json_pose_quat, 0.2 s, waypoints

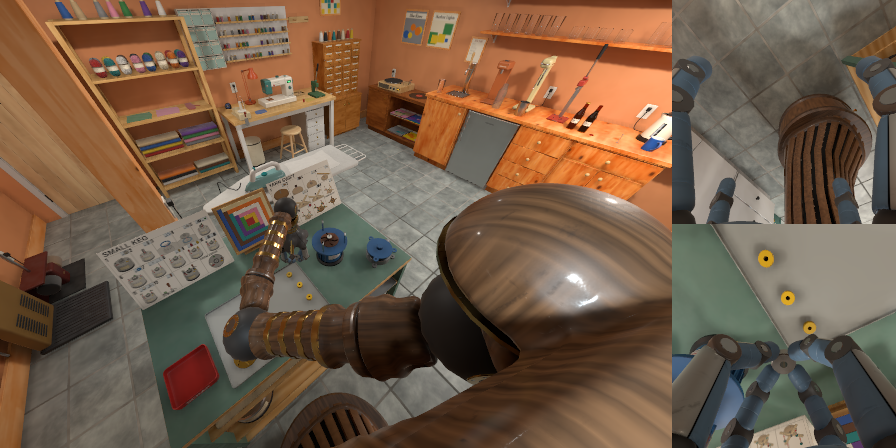R 675 -251 979, -1 0 -100, 95 31 -1, 21, tips 0 -21 178, 20 -1 178, 0 20 177, -21 -1 178. L 49 564 866, 0 0 -100, 97 23 0, 195, tips 0 110 179, 110 0 179, 0 -110 179, -110 0 179. Base. Head -36 46. Camera 98 -45 1791, 56 -41 -72, -59 -81 0
{"right": {"position": [0.675, -0.251, 0.979], "rotation": [0.002, -0.587, -0.810, 0.004], "gripper": 0.021, "thumb": [0.000, -0.021, 0.178], "index": [0.020, -0.001, 0.178], "middle": [0.000, 0.020, 0.177], "ring": [-0.021, -0.001, 0.178]}, "left": {"position": [0.049, 0.564, 0.866], "rotation": [0.000, 0.622, 0.783, 0.002], "gripper": 0.195, "thumb": [0.000, 0.110, 0.179], "index": [0.110, 0.000, 0.179], "middle": [0.000, -0.110, 0.179], "ring": [-0.110, 0.000, 0.179]}, "base": [0.000, 0.000, 0.000], "head": [-0.629, 0.800]}

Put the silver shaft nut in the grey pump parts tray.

{"right": {"position": [0.670, -0.212, 0.934], "rotation": [0.002, -0.635, -0.773, 0.001], "gripper": 0.006, "thumb": [0.000, -0.012, 0.174], "index": [0.011, -0.002, 0.173], "middle": [0.000, 0.008, 0.171], "ring": [-0.009, -0.001, 0.172]}}
